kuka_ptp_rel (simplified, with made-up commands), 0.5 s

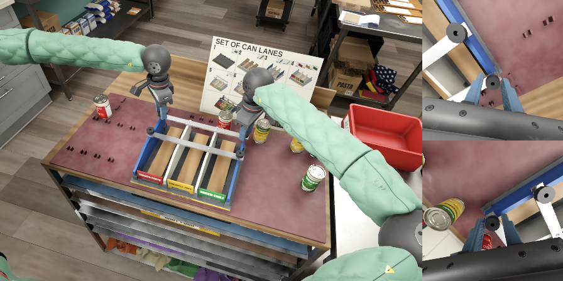R joints 114 37 -106 98 -72 86 -26, 799 -134 112, 0 0 -100, -99 11 0, 33. L joints 114 44 -104 108 -73 87 30, 729 164 113, 0 0 -100, 53 85 0, 33. Torso joints 527. Camera 190 -282 756, 60 27 -75, 48 -87 7

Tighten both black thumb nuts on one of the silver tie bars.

R: PTP_REL {A1 -3.41, A2 0.69, A3 4.91, A4 0.06, A5 -2.58, A6 2.97, A7 -56.49}
L: PTP_REL {A1 3.94, A2 -0.81, A3 -4.93, A4 0.01, A5 2.16, A6 -3.00, A7 56.13}
SET_torso({t1 -1.6})
